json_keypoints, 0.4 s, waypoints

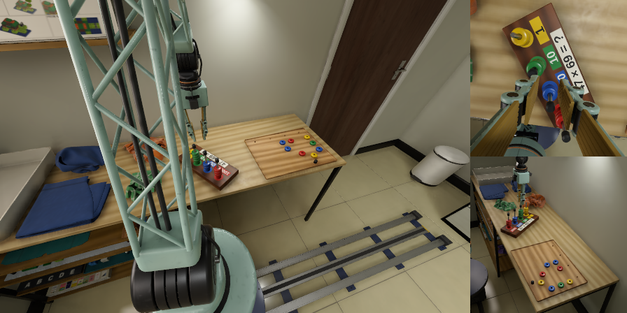R -84 -559 226, 0 -1 -100, -100 1 0, 34. Base. Head -108 44. Camera -45 132 727, -22 -69 -69, -95 31 0
{"arm": {"points": [-83.9, -558.0, 346.0, -56.6, -559.1, 226.1, -110.4, -558.7, 225.9]}, "base": [0.0, 0.0, 0.000], "head": [-1.882, 0.767]}

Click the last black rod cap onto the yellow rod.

{"arm": {"points": [-242.2, -516.3, 339.9, -215.4, -516.8, 219.9, -269.2, -516.2, 219.9]}, "base": [0.0, 0.1, 0.000]}
